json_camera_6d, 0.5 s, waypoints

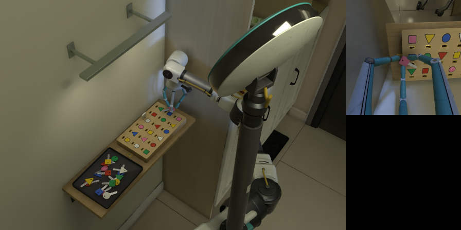R -3 -38 2001, -8 68 73, -93 22 -30, 28, tips 0 -19 199, 18 10 199, -18 10 199. Base. Camera 1514, 3 -67 -74
{"arm": {"position": [-0.003, -0.038, 2.001], "rotation": [0.366, 0.698, -0.616, -0.928, 0.219, -0.303], "gripper": 0.028, "thumb": [0.000, -0.019, 0.199], "index": [0.018, 0.010, 0.199], "middle": [-0.018, 0.010, 0.199]}, "base": [0.000, 0.000, 0.000]}

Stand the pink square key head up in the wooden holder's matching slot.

{"arm": {"position": [-0.002, -0.053, 1.984], "rotation": [0.366, 0.698, -0.615, -0.928, 0.219, -0.303], "gripper": 0.024, "thumb": [0.000, -0.020, 0.198], "index": [0.015, 0.010, 0.198], "middle": [-0.015, 0.009, 0.198]}, "base": [0.000, 0.000, 0.000]}
